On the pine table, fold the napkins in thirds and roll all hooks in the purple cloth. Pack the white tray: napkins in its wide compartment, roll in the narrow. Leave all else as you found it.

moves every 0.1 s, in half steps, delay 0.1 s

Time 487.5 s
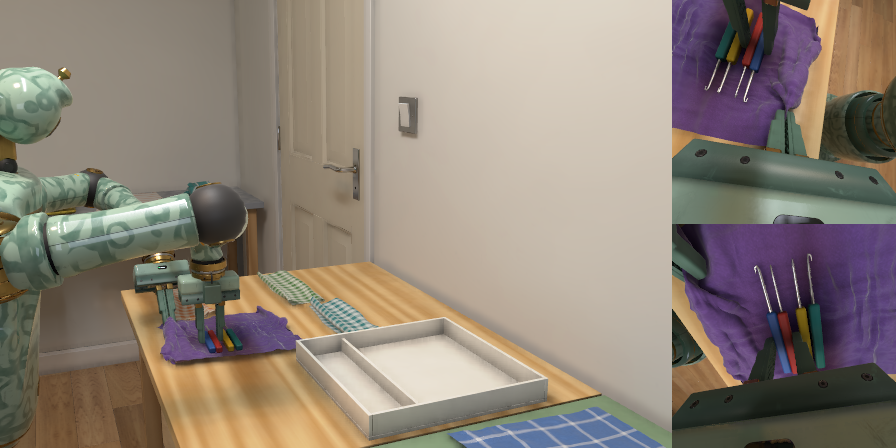C512 R440625577500600500594500535024e455549510 L414623595525579444408500460002e351566676

R507500502
R507500502
R508498504
R508498504
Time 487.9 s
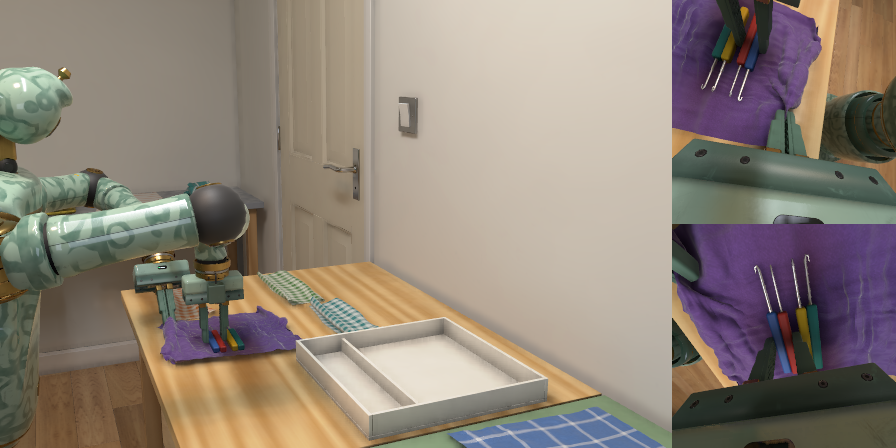C512 R442625578500600500594500535024e455549511 L414623595525579444408500460002e351566676

R508498504
R508500501
R508498501
R508498504
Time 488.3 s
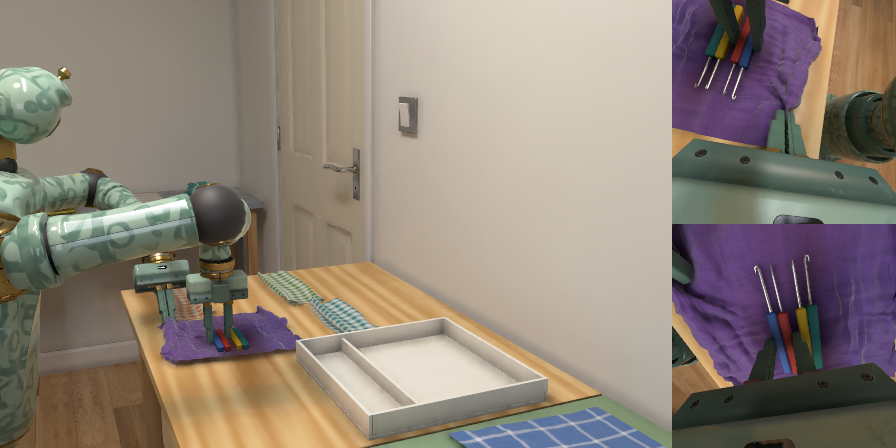C512 R444625579500600500594501535024e455549511 L414623595525579444408500460002e351566676

R505498504
R500500500
R495500496
R491498495
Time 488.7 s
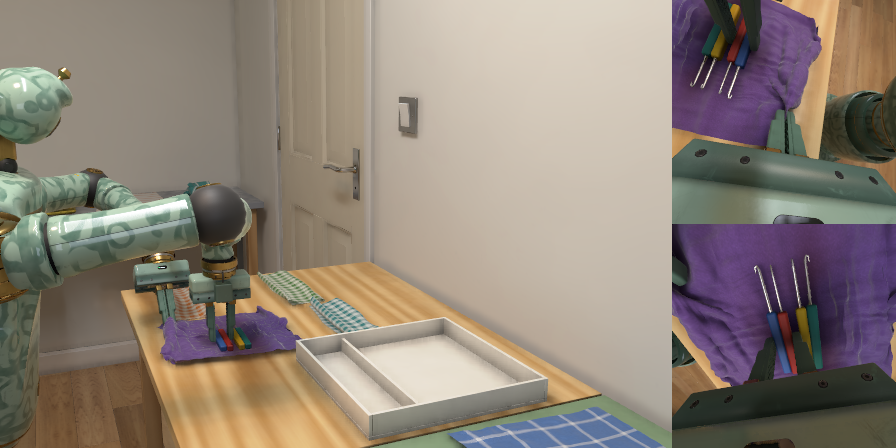C512 R444625579500600500594500535024e455549511 L414623595525579444408500460002e351566676

R491498495
R493500498
R497502500500500500507
hold
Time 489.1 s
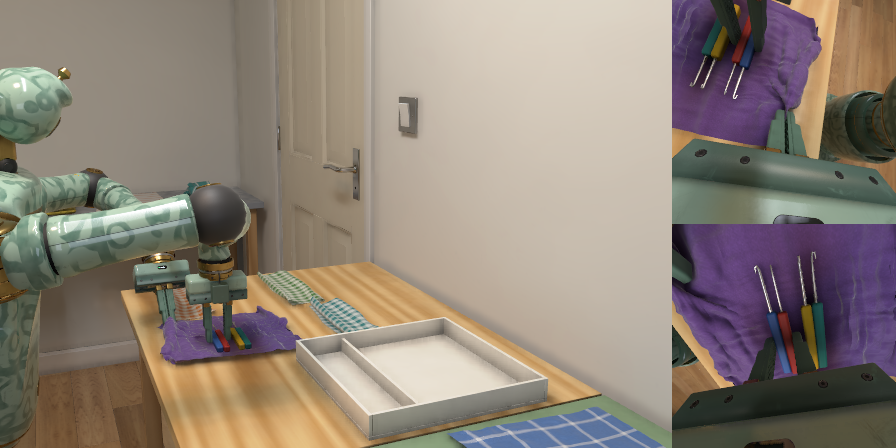C512 R443625578500600500594500535026e455549511 L414623595525579444408500460002e351566676

hold
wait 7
R499488498
R499480498
R500480500
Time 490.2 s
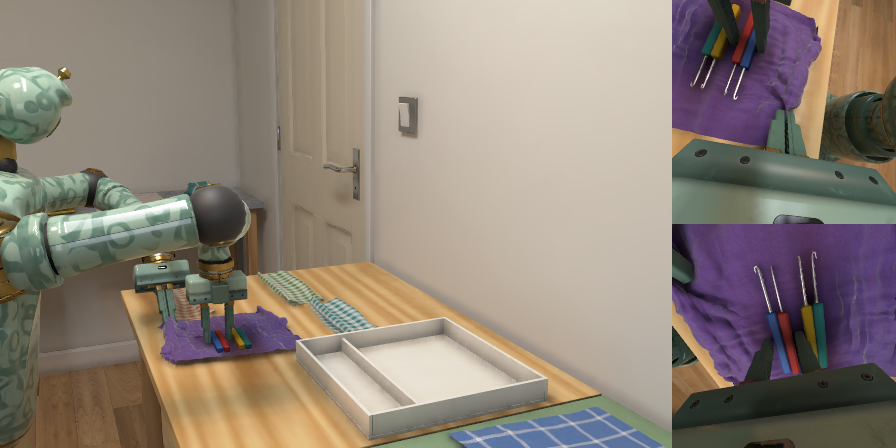C512 R443624578500600500594500535031e455548510 L414623595525579444408500460002e351566676

R501486502
R510492503
R519496508
R531498514
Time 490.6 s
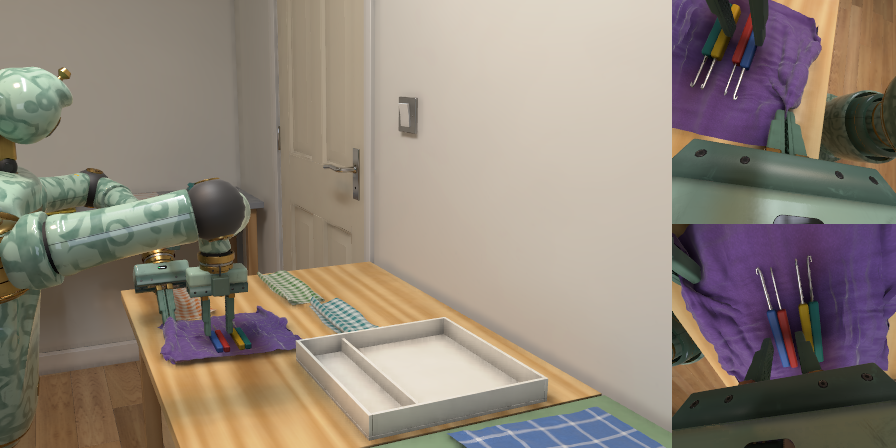C512 R444621579500600500594500535031e454547511 L414623595525579444408500460002e351566676

R538500516
R535500513
R526498510
R513498507
